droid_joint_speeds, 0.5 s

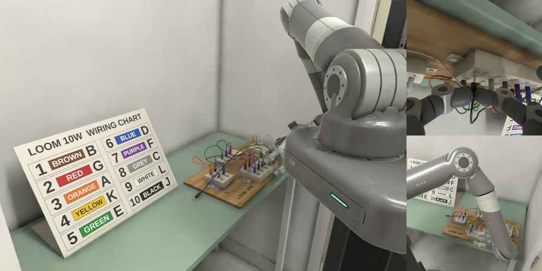R joints 102 69 -32 99 -63 -94 -45, -79 -510 63, 67 -35 -65, 45 89 -1, 1, tips 0 -14 158, 30 94 176, 0 11 161, -30 94 177. Torso joints 849. Base. Camera 464 377 562, -27 -88 -38, -96 29 1

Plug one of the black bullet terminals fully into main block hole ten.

[0.00, 0.01, 0.00, 0.00, 0.01, 0.00, -0.01, 1.00, 0.000, 0.016, -0.010, 0.000, 0.005, -0.001, 0.000, -0.022, -0.017, 0.000, 0.006, -0.004, 0.000, 0.000, 0.000, 0.000]
